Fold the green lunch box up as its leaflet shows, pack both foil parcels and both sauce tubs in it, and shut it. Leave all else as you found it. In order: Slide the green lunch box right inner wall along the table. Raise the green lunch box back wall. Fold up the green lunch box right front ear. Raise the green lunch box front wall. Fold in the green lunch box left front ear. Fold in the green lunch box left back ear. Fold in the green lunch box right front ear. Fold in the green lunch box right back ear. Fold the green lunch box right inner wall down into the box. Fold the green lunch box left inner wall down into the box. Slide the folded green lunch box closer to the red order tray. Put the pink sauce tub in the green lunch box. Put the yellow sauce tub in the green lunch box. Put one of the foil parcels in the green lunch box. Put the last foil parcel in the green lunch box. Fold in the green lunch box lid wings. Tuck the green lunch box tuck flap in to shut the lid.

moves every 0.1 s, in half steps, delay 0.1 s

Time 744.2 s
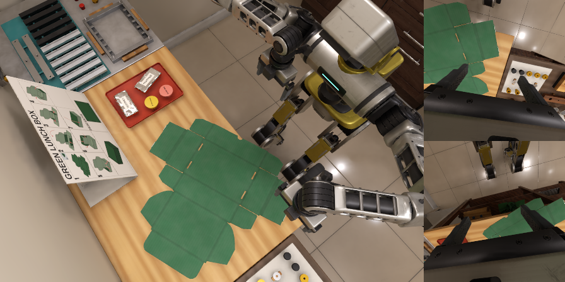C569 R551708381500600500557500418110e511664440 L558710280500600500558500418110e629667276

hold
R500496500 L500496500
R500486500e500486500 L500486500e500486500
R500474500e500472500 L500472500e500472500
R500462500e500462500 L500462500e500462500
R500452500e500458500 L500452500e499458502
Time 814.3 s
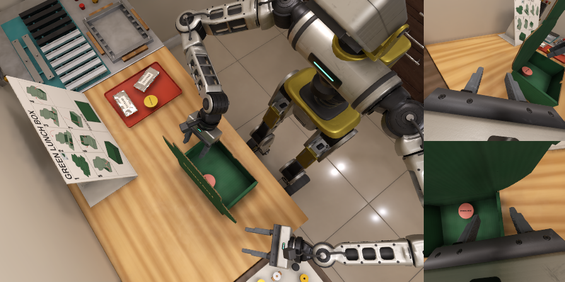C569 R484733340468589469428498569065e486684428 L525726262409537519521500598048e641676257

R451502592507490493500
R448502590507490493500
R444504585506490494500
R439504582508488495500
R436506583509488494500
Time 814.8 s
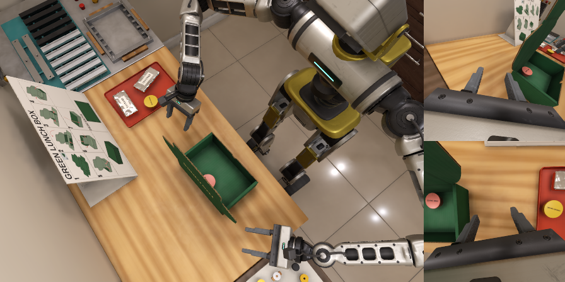C569 R468734364476593472421498561069e491677451 L525726262409537519521500598048e641676257

R436510580507488493500
R432514578506488494500
R430516574508490495500
R428516573509490494500
R432516566508488495500
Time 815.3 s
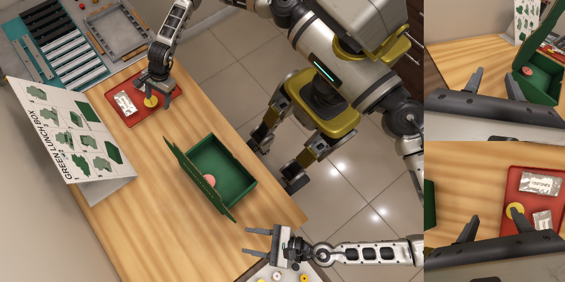C569 R449737386485596476415500553069e495674459 L525726262409538519521500598048e641676257

R458510540504492498500
hold
hold
R501500498
R497508501e498494499
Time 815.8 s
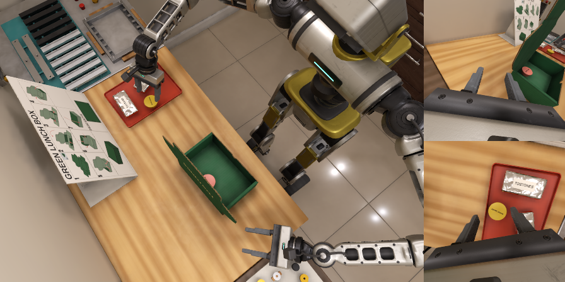C569 R443738391487596477413500550069e495674459 L525726262409538519521500598048e641676257

R492540509500490500500
R486570515500482500500
R491572511
R496552502502496501500
R499526502
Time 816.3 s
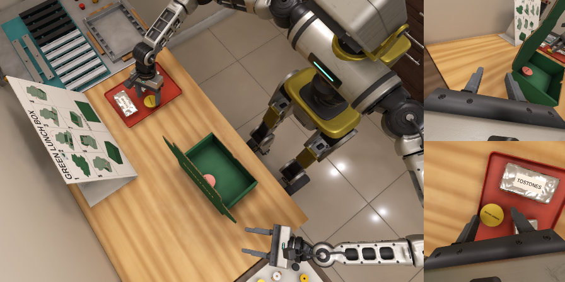C569 R441753393489597477409500542069e494678456 L525726262409538519521500598048e641676257

R500508500500500500500
hold
R500498500500500500497
hold
R500500500500500500497
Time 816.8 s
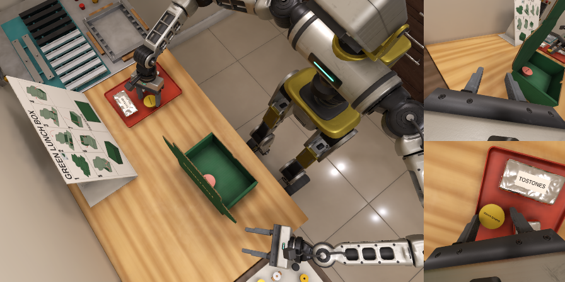C569 R441754393489597477409500542066e494678456 L525726262409538519521500598048e641676257

hold
R500500500500500500497
hold
R500500500500500500497
hold
